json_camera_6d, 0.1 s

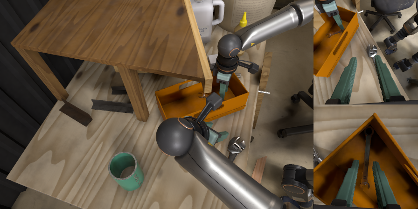R 248 -44 886, 15 56 82, -44 78 -45, 28. L 154 66 615, 53 4 85, 74 47 -49, 36. Camera 797, -12 -55 -83
{"right": {"position": [0.248, -0.044, 0.886], "rotation": [0.884, 0.292, -0.366, -0.442, 0.778, -0.447], "gripper": 0.028}, "left": {"position": [0.154, 0.066, 0.615], "rotation": [0.420, -0.880, -0.221, 0.736, 0.473, -0.485], "gripper": 0.036}}

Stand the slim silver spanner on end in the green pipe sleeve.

{"right": {"position": [0.256, -0.029, 0.902], "rotation": [0.891, 0.294, -0.346, -0.433, 0.781, -0.450], "gripper": 0.028}, "left": {"position": [0.154, 0.066, 0.616], "rotation": [0.420, -0.880, -0.221, 0.736, 0.473, -0.485], "gripper": 0.036}}
